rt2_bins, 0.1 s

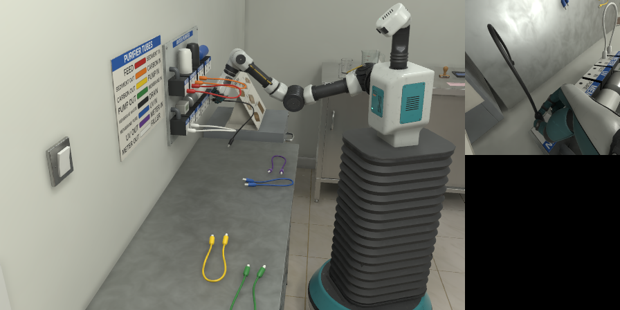R 623 -496 1034, 39 -58 -71, 31 81 -50, 2, tips 17 35 123, 16 59 125, 6 45 62, -10 43 56, -22 42 51. Base. Camera 1051 1559 1668, -22 -89 -40, -97 24 0

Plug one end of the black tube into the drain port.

0 130 127 128 128 128 128 255 128 128 128 128 128 128 128 128 128 128 128 128 128 128 128 128 128 128
